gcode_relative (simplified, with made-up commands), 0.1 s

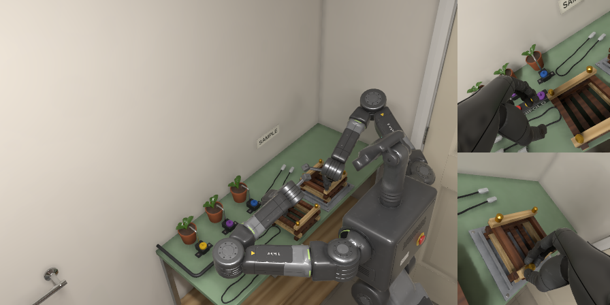R 344 -188 106, 5 -1 -100, 50 -87 3, 6, tips 15 34 124, 24 54 125, 6 57 125, -10 42 56, -22 42 51. L 377 82 162, -1 -17 -98, -100 5 0, 40, tips 15 -19 125, 24 -74 125, 7 -74 125, -10 -41 66, -21 -39 59. Base. Camera -375 939 1391, 59 -51 -63, -71 -70 -10

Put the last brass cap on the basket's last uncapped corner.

T1 G91 G1 X0.0 Y0.0 Z0.0 A0.0 B0.0 C0.0 S0.0
T1 M100 (thumb) -0.7 -2.9 1.4
T1 M100 (index) 0.4 1.2 0.4
T2 G91 G1 X0.0 Y0.0 Z0.0 A0.0 B0.0 C0.0 S39.6
